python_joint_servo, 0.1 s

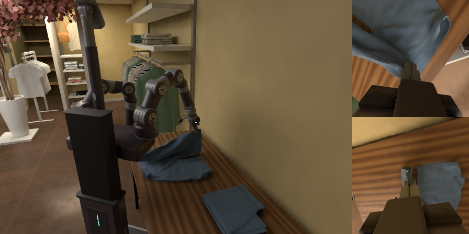R joints 22 32 29 89 -21 13 54, 487 -379 228, 23 -18 -96, -81 -58 -9, 6. L joints -40 36 54 98 -22 -29 -68, 284 -50 100, 13 -35 -93, -76 57 -32, 5. Torso joints 863. Base. Camera -872 -652 877, 89 28 -36, 30 -95 -1
right.servo_j([0.377, 0.567, 0.515, 1.559, -0.372, 0.228, 0.935])
right.gripper.move(0.006)
left.servo_j([-0.693, 0.625, 0.942, 1.706, -0.388, -0.503, -1.182])
left.gripper.move(0.005)
torso.move(0.863)
base.move(0.000, 0.000, 0.000)

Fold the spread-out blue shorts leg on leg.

right.servo_j([0.374, 0.571, 0.514, 1.553, -0.373, 0.232, 0.938])
right.gripper.move(0.004)
left.servo_j([-0.686, 0.628, 0.939, 1.705, -0.397, -0.502, -1.180])
left.gripper.move(0.000)
base.move(-0.044, -0.031, 0.000)
